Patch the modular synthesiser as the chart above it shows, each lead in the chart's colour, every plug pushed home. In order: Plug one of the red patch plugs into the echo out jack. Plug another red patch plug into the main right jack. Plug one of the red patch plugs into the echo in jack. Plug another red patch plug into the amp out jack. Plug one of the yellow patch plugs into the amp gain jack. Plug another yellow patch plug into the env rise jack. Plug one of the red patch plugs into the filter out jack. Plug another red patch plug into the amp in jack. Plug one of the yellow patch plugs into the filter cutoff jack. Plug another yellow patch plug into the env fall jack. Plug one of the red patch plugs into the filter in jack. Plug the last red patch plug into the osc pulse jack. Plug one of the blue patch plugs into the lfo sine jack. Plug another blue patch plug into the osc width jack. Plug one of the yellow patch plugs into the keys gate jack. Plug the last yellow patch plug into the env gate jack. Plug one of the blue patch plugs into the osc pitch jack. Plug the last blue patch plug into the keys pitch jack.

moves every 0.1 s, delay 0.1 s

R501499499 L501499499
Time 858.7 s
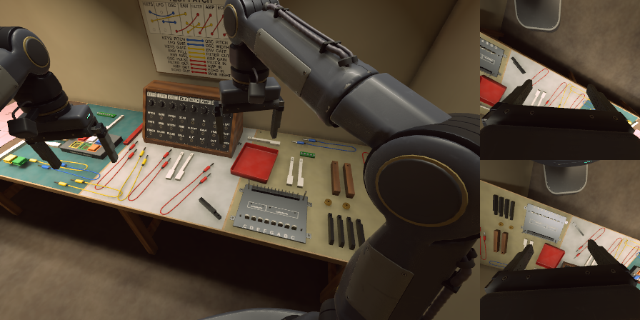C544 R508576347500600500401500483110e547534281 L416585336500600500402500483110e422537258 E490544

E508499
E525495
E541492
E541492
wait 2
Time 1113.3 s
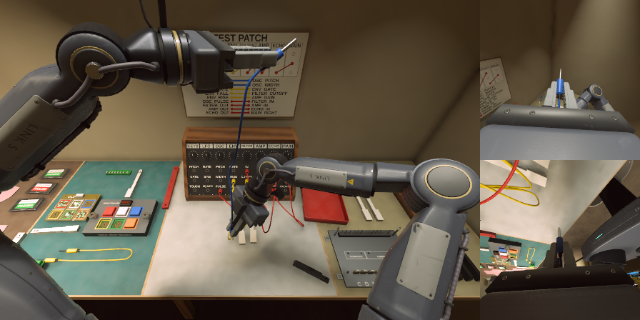C542 R497641329454585473550500413012e592574312 L516525338592510538539500408012e402560288 E500542

R494491515505492493500 L472526502497492507500
R491488521507489491500 L460536504495489509500
R491487523508488490500 L458540505493488510500
R492487526509487489500 L457543506491487511500e482504466
R491488525509487489500 L457544506490487510500
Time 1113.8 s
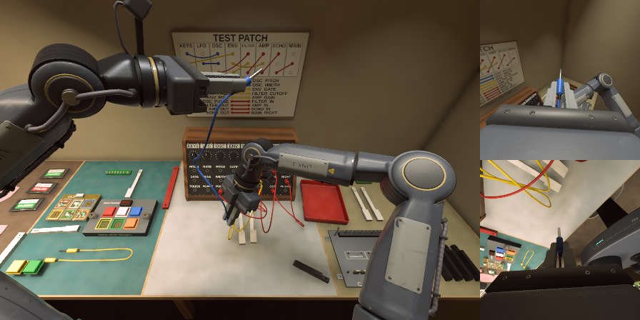C542 R494637337468591475562500421012e582572317 L501538340583523550552499414012e393562276 E500542

R492489524510487490500 L458544506489488510500
R493489524510487491500 L458544506488490511500
R494491524511487492500 L458544507488492512500
R494492524511487492500 L459545507488493513500e494504488
R494494525511487492500 L460545507489493513500e496502487
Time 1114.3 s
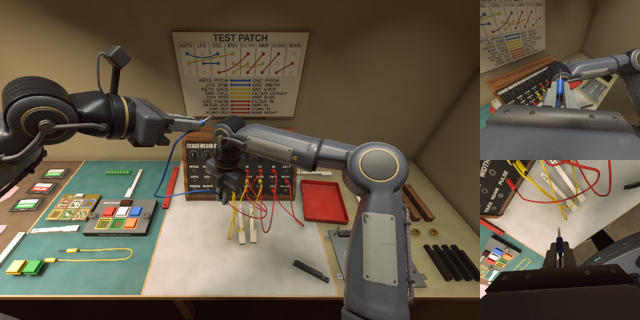C542 R490631351490599487579500439012e564570320 L479562344566548558568495427012e386567265 E500542

R495495525512487493500 L461544507490492512500e498500487
R496497525513486494500 L460546509491489511500
R496498524512487495500 L462544508493487509500
R497500526513487495500 L462545508494484507500
R496502526513487495500 L464543508495482505500
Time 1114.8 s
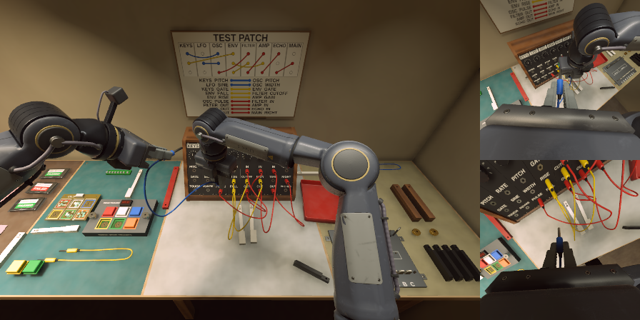C542 R487629364503600507591500459012e553570321 L457586349544569557580498441012e384567257 E500542

R497505527513487496500 L465543508495481505500e509487484
R498508526513487497500 L466542508495482504500e512484489
R499509527514487498500 L465544509493483504500e512485499
R498511527514487498500 L465544509491485503500e510488509
R498517525513487499500 L470538508491489503500
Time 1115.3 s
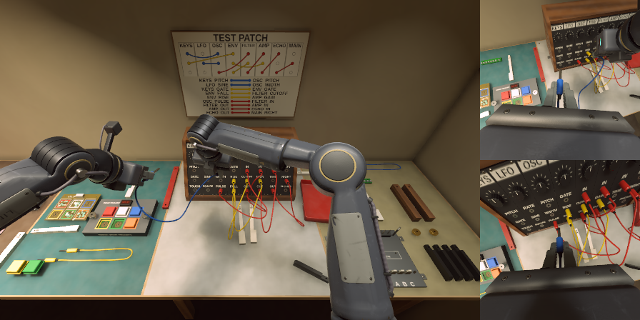C542 R485633379506595531598500482012e549572322 L438609354519578559595500470012e388562251 E500542

R499525519512488499500 L477529506492491502500
R500535505509492500500e508513507 L488516503
R501543493505496500500 L496505500
R501541495
R501529505
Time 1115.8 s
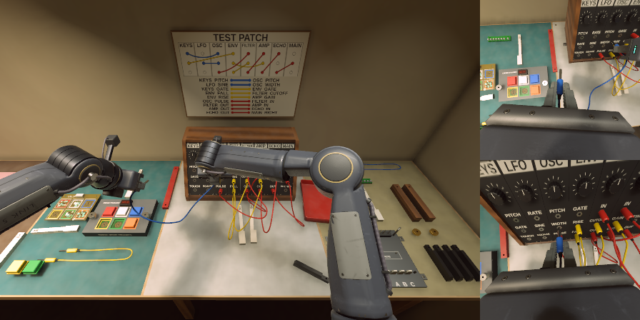C542 R484649385501588548600500500012e552577325 L427623357510585552598500482012e390560255 E500542

R501516506
R501505502500500501500
hold
hold
hold
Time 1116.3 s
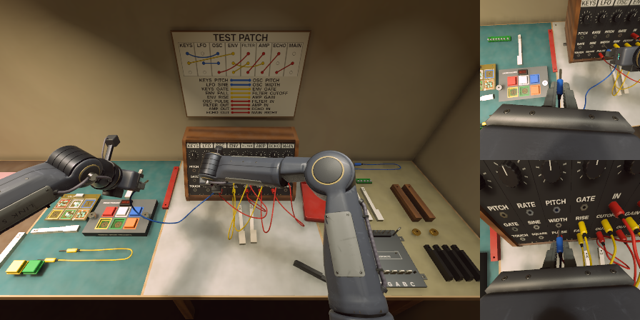C542 R484657387500588548600500500012e551581327 L427623357510585552598500482012e390560255 E500542

hold
L502499499
R501498499 L502498500
L502498499
hold
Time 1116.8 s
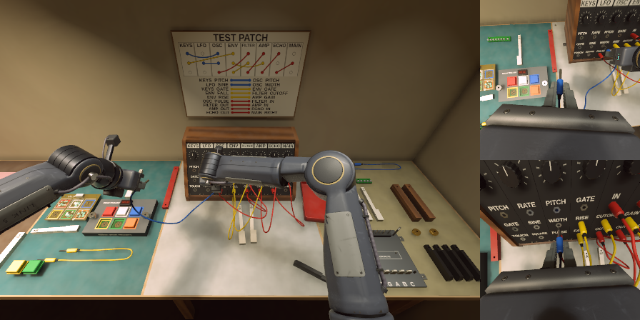C542 R484657387500588548600500500012e551581327 L428622357510585552598500482012e390560256 E500542

hold
L501499499
R501501502
R501504506
R501506509500499500500
R501505510
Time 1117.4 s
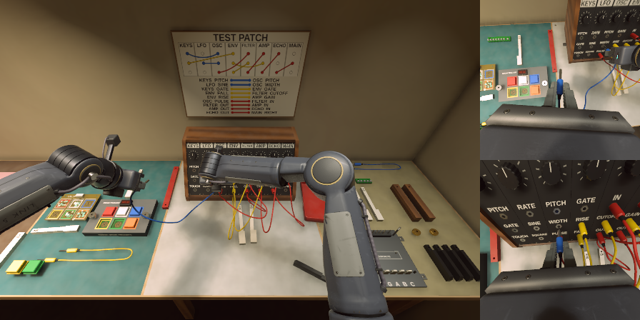C542 R484657388500588548600500500012e551582327 L428622357510585552598500482012e390560256 E500542

R501504507500500500500
hold
hold
hold
R501502507
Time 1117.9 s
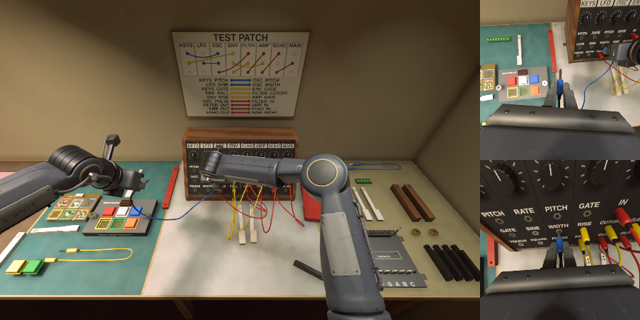C542 R484660391500588547600500500012e550585328 L428622357510585552598500482012e390560256 E500542

R501506514
R501508518
R501508518
R502506514
R502504510
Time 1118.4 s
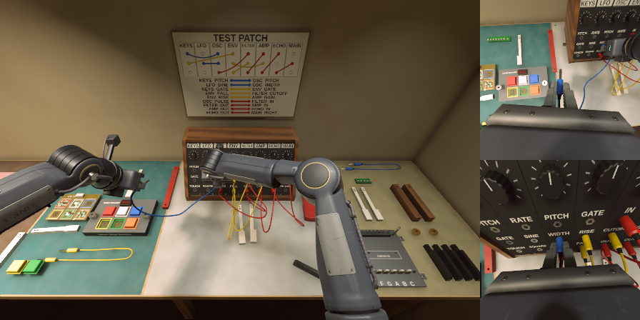C542 R483662397500589546600500500012e547589330 L428622357510585552598500482012e390560257 E500542

R502502506
R502499502
R502499501
hold
hold
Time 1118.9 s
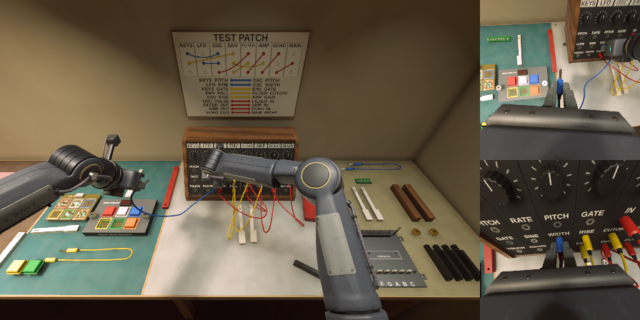C542 R484662396500589546600500500012e548588330 L428622357510585552598500482012e390560256 E500542

R501499501502500500512
hold
hold
R501499500
R501497498
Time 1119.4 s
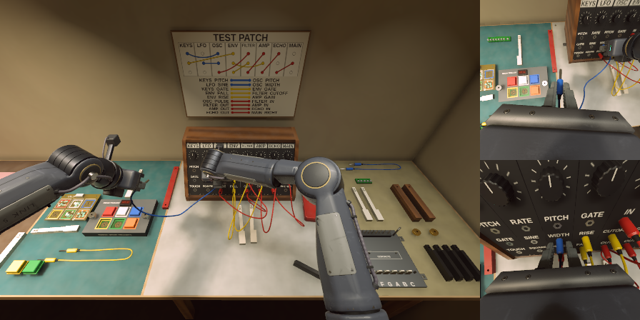C542 R484662396500588547600500500024e548588329 L428622357510585552598500482012e390560256 E500542

R501486492
R501473484
R500462478498499500500
R502457475496499499500 L503499500
R506456474494497499500 L514503509498498501500
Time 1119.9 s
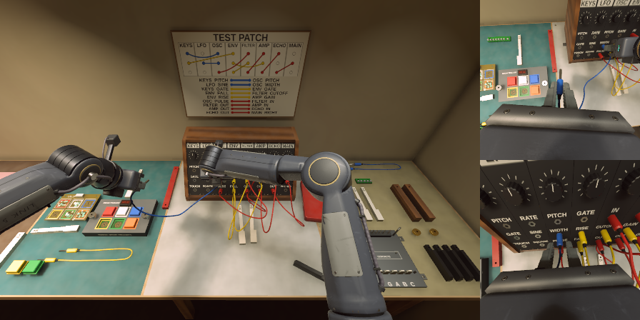C542 R484653391500588547600500500024e550581327 L428622357510585552598500482012e390560256 E500542

R513459473494494499500 L526507518497497501500
R526468475496491501500 L537509527496496501500
R536478476499491502500 L541510530496495501500
R542486477503494502500 L544511531496495501500
R545490476506497502500e549480473 L545511532496495500500
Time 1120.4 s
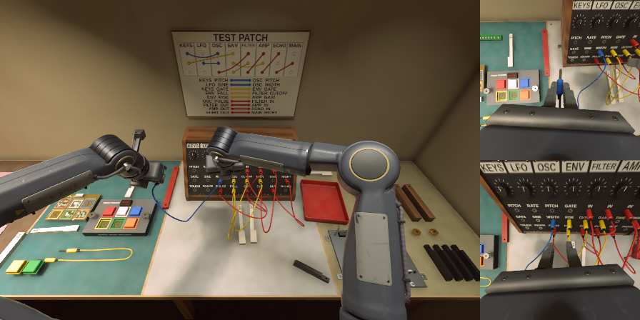C542 R493634379495591541599500512024e565569319 L441626367506588547599500488012e395560275 E500542

R545495475508500501500e543481469 L545511532496495500500
R545498473507502500500e536480466 L545512532496495501500
R543501471505500499500 L543517529496496501500
R540502471503498500500 L539523523496496500500
R534504473501497500500 L528536508e518523530
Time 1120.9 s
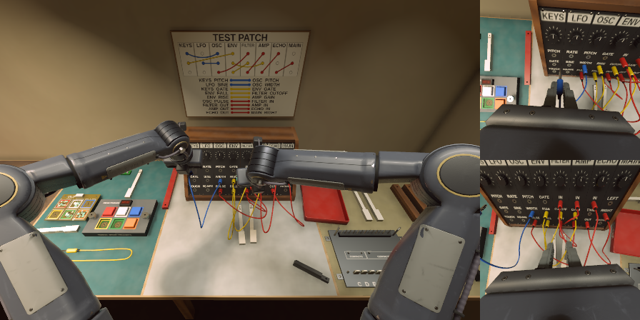C542 R515632366493585551599500513024e586558302 L463634384501592540600500497012e409569304 E500542

R525504479500497500500 L514543494499499500500
R512502488 L503541496
R505501495500499500500 L501533504
L500517506
R500499499 L500505502
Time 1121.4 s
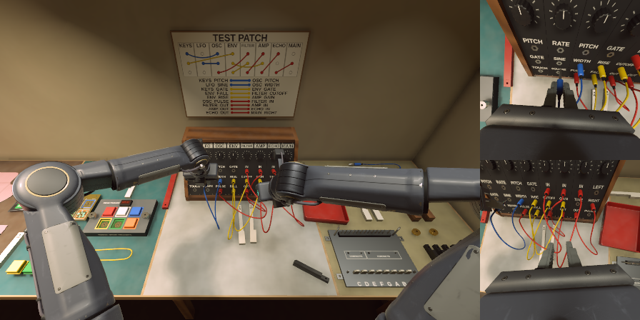C542 R526634357491585552598500517024e594553290 L471654387500593537600500500012e414579315 E500542

hold
hold
hold
hold
R500500500
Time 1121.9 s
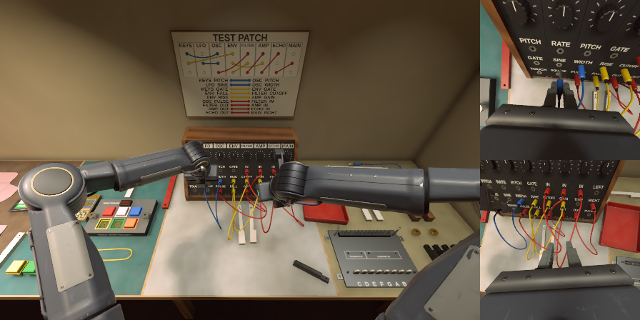C542 R526634357491585552598500518024e593553289 L471655388500593537600500499012e414580315 E500542

R499500500 L499499499
hold
hold
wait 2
L498502504501499500500
L497505509
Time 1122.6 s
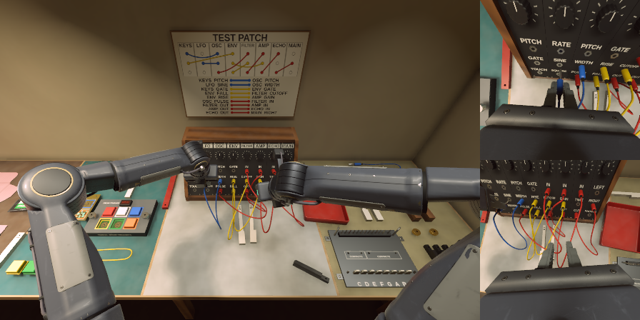C542 R526634357491585552598500518024e593553290 L470655388500593537600500499012e414580315 E500542

L497506510
L499506509
L500503505
hold
hold
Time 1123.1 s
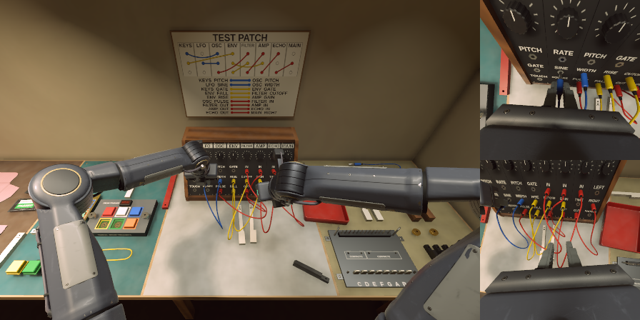C542 R526634357491585552598500518024e593553290 L469658392500592538600500500012e415583317 E500542

hold
L500503506
L500507513
L499510518
L499510518
L499509515
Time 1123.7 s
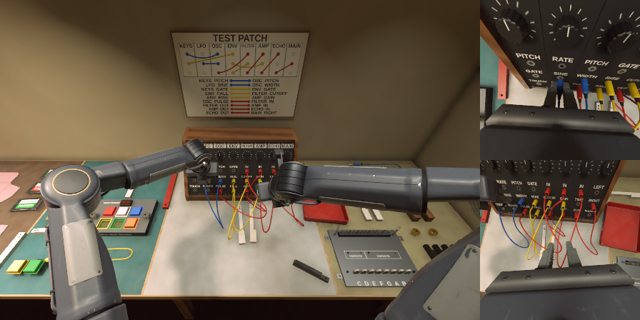C542 R526634358491585552598500518024e593553291 L469660397500593537600500500012e417586321 E500542

hold
L499502504
L499500500
hold
L500500500
